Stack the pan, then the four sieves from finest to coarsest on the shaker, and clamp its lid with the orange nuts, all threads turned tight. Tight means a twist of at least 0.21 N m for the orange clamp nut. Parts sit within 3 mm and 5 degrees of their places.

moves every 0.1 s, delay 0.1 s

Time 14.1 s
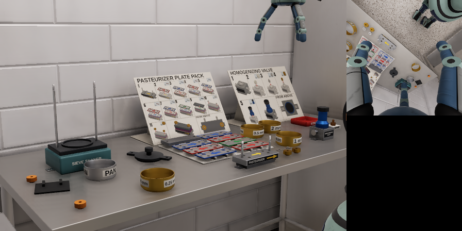C511 R581504564500600501432501427142t500418647i571541647m429541647e604453480

hold
R500496500
R500488500e501490500
R499480500e501480499
R498478502501500501500e502474499
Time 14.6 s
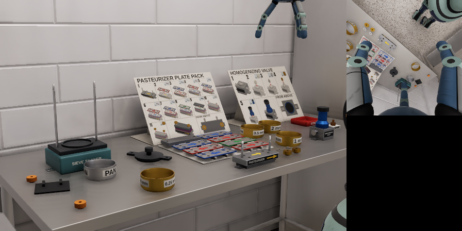C511 R582500563500600501432501427142t500418647i571541647m429541647e604452480

R498483502500500500500e502476500
R501489500e502482500
R501498499
R501502499499500499500
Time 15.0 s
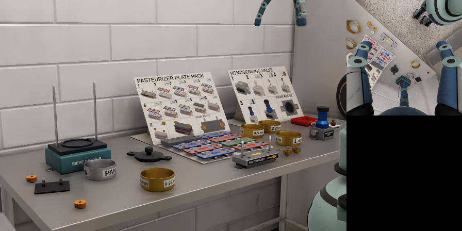C511 R581493564499600502432501427142t500418647i571541647m429541647e605442480

R502500498
hold
hold
B502500499
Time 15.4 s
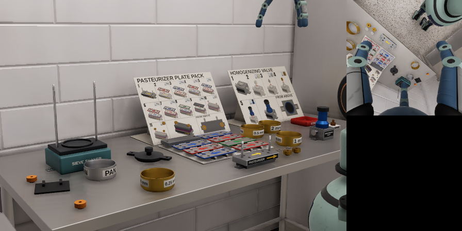C511 R582494564500600501432501427142t500418647i571541647m429541647e605442481

B509501496
B520502491
B533503486
B545504481
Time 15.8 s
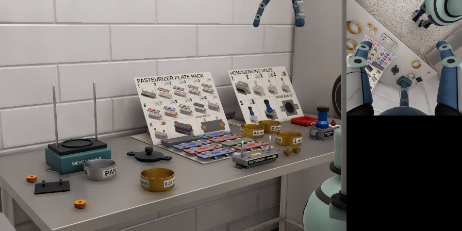C511 R579493567500600501430501428142t500418647i571541647m429541647e602442483

B555505476
B561505473
B563505473
B564505472
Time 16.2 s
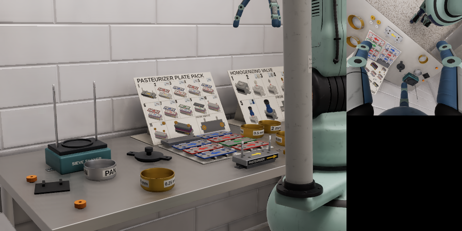C511 R566494585500600501425501433142t500418647i571541647m429541647e584442497

B561505473
B555504476
B547504479
B537503484
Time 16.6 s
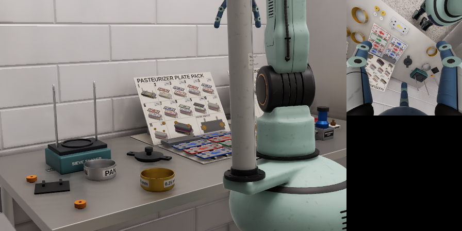C511 R554494604500600501420501439142t500418647i571541647m429541647e565442516

B526502489
B514501494
R502499498
hold
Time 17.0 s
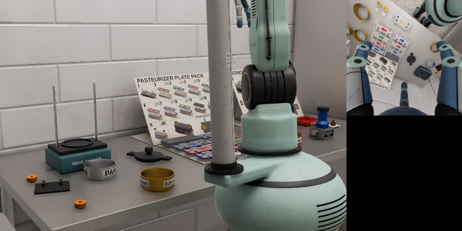C511 R550494612500600501419501442142t500418647i571541647m429541647e557442525

hold
hold
hold
hold
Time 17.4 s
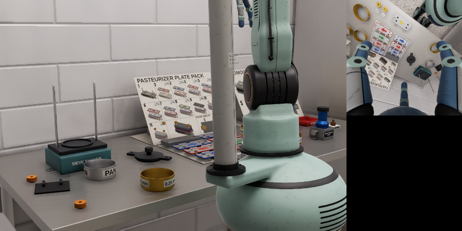C511 R551494611500600501419501442142t500418647i571541647m429541647e557442525

hold
R499501499
R489509497500499500500
R478518493499497500500
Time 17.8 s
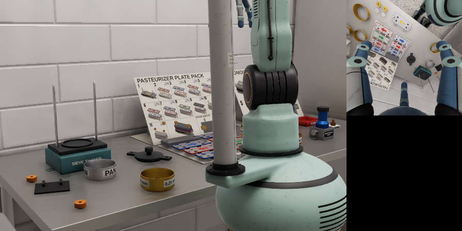C511 R550494611500600501419501442142t500418647i571541647m429541647e557442525

R468525489499495500500
R461531487500495500500
R457534486500494501500
R458533486500494501500
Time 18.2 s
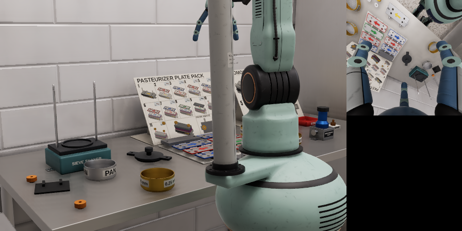C511 R535506607501600500423501436142t500418647i571541647m429541647e558442523

R458534487500494501500
R458534487500494501500
R457535486500494500500
R457535486500495500500
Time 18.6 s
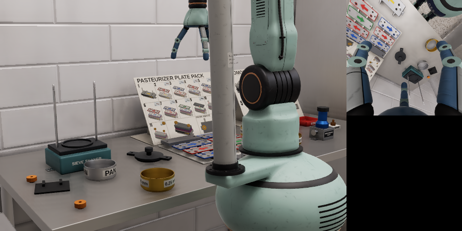C511 R517521601501600500429501429142t500418647i571541647m429541647e558442526

R457534487500495501500
R457534487500494501500
R458534487500494501500
R458535486500494501500
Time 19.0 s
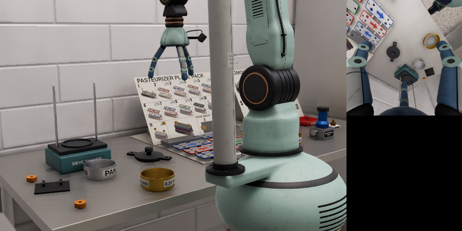C511 R498536595501600500435501424142t500418647i571541647m429541647e553442534

R458534486500494501500
R458534487500494501500
R457534487500495501500
R457534487499495501500
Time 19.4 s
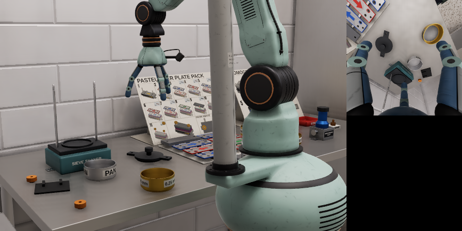C511 R480550590501600501442501418142t500418647i571541647m429541647e541445542

R457535487499494501500
R457535488500494501500
R458534488500494501500
R458534488500495501500
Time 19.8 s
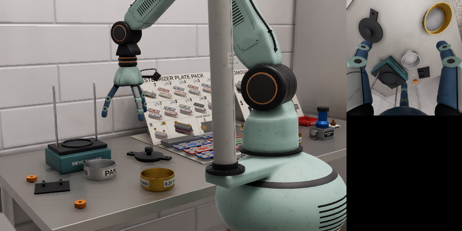C511 R461565584501600500450500414142t500418647i571541647m429541647e525452548

R458534488500495501500
R459533488500495501500
R466528490
R475520493
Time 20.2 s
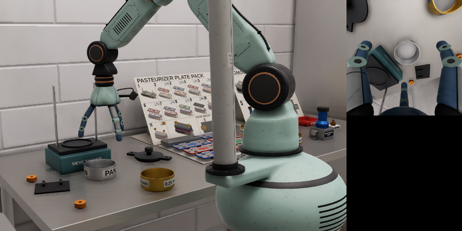C511 R443580578501600500456500410142t500418647i571541647m429541647e508463551

R487510497
hold
hold
R500500500
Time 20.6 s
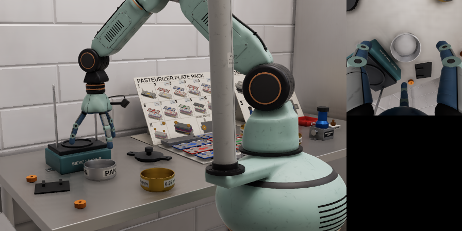C511 R439583577500600500456500410142t500418647i571541647m429541647e502468552

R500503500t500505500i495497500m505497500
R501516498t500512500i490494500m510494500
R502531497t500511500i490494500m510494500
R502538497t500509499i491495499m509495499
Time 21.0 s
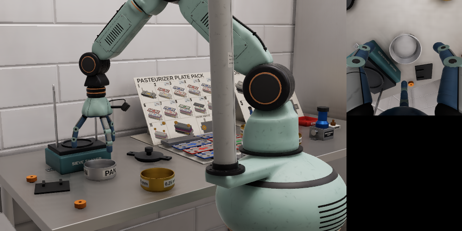C511 R439588577500600500456500410130t500427647i563536647m437536647e501469552

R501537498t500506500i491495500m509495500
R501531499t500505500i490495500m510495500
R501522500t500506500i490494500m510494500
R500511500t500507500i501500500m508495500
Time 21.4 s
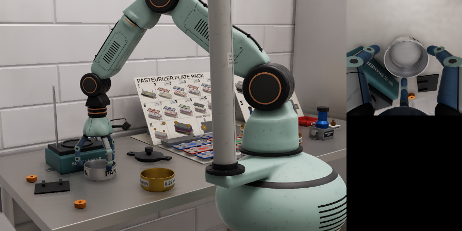C511 R439603576500600500456500410108t500435647i553531647m448530647e495476555

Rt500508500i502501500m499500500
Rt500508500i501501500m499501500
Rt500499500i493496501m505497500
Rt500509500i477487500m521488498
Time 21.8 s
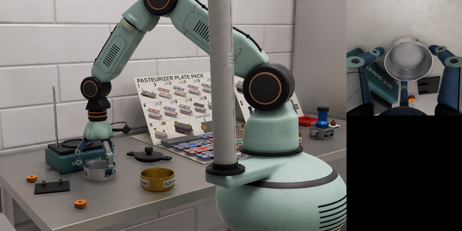C511 R439604576500600500456500410103t500445647i557533646m450529647e494478555

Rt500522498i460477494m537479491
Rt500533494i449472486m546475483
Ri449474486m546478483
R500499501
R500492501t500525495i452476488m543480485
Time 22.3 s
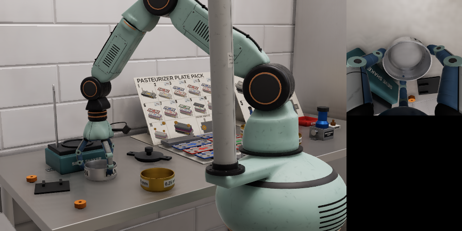C511 R439605576500600500456500410093t500449647i554528646m454523647e494478555

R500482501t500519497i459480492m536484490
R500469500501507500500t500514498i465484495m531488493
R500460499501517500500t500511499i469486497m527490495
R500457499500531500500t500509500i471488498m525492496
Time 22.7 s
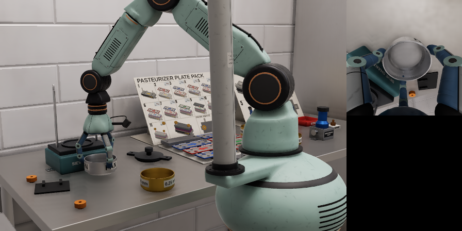C511 R439597576500600500452500412094t500449647i554528646m453522647e497474554

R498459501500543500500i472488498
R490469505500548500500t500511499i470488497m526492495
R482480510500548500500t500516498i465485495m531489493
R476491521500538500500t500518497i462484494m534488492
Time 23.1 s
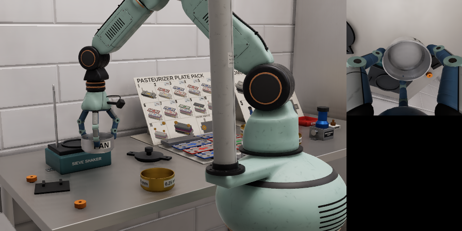C511 R438580577499600500412500452094t500448647i555528647m453522647e503467551

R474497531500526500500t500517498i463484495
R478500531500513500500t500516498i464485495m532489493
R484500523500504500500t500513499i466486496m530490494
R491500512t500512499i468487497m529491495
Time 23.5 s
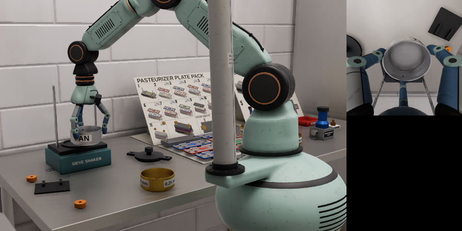C511 R428578588500600500400500492094t500448647i554528646m453522647e497474556

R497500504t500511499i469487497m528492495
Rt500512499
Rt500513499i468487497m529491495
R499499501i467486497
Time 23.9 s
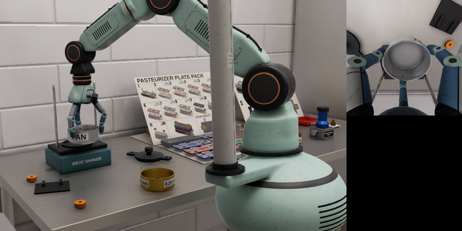C511 R425578591500600500400500493094t500448647i554528646m453523647e496477558

R494500509
R489501519i467486496m530491494
R483501530
R480502535
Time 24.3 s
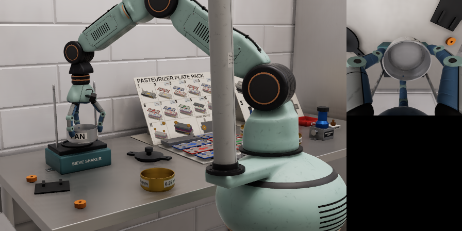C511 R423578595500600500400500493094t500448647i554528647m453523647e494480560

R483507529
R489511519
R494511509
R498510503
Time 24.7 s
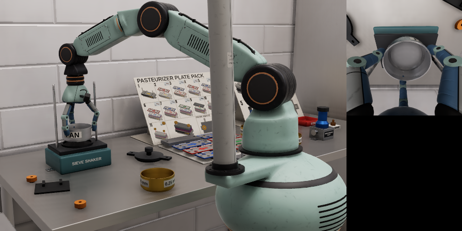C511 R416581607500600500400500493094t500448647i554528646m453523647e489493566

R500508500
R501508499
R500505499
R500502500i467487496m531492494
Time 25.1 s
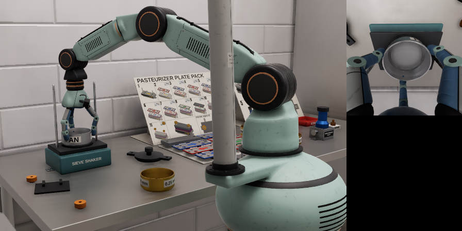C511 R416585608500600500400500493094t500448647i554528646m453523647e488496567

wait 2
Rt500510500i475489499m523494497
R500499500t500503500i491497501m508498500
R500498500t500499500i501501500m499500500
R500497500t500497500i503502500m497502500
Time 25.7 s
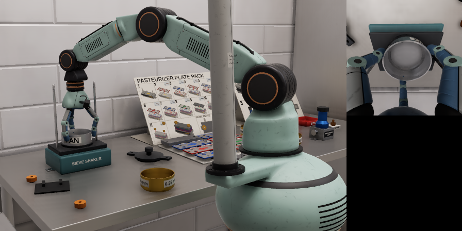C511 R416585608500600500400500493095t500448647i555528647m453523647e488496567

R500493500t500495500i504502500m496502500
R501488498t500480499i513509500m484512500
R505481492t500475500i514511500m478516500
R511475484t500481500
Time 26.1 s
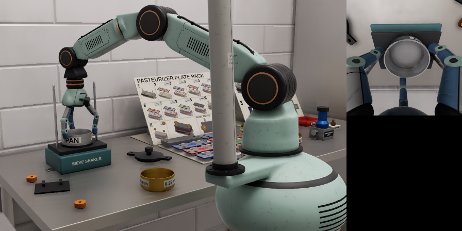C511 R416583608500600500400500493111t500439647i561532647m446527647e488494567

R521480472m492507499
R528488461t500495499i500501500
R531495457t500498499
R533499457
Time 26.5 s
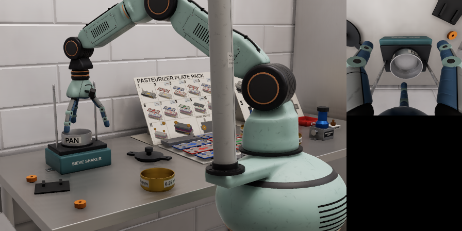C511 R424575596499600500400499493142t500419647i572541646m429541647e496478560

R535501460
R538502463
R543504468
R546507474499499499500
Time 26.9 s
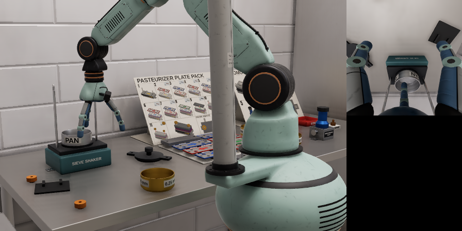C511 R439575578499600501400499493142t500419646i571541647m429541647e506464550

R547508476
R547508476
R547508476
R547508476
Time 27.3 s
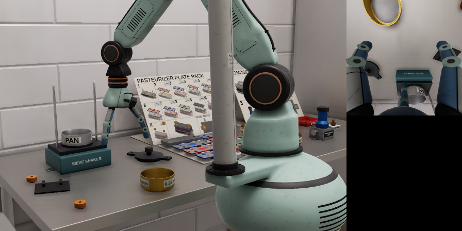C511 R459578567499600500400499492142t500419646i571541647m429541647e517455545

R547508476
R545508477
R538507480
R526505486
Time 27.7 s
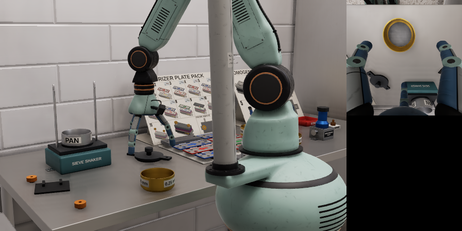C511 R479582556499600500400499492142t500419646i571541647m429541647e528449540

R514502493
hold
R500500500
hold
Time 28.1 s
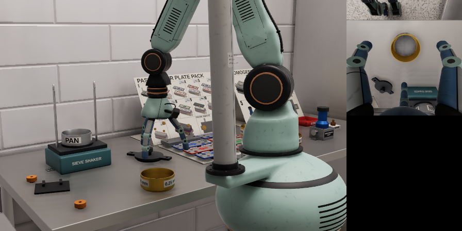C511 R486583552500600500400500492142t500419646i571541647m429541647e531448539

R500503500t500505500i495497500m505497500
R499517499t500513500i490494500m510494500
R498533499i490494500m509495500
R497541499t500509500i491495500m509495499
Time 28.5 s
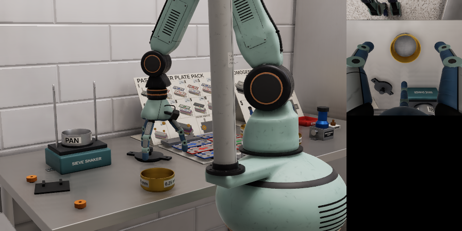C511 R486586552500600500400500492135t500425647i566538647m434538647e528449540

R498540500t500506500i491495500m509495500
R499531500t500505500i490495500m509495500
R500523500t500505500i491495500m510495500
R500512499t500506500i492495500m509495500
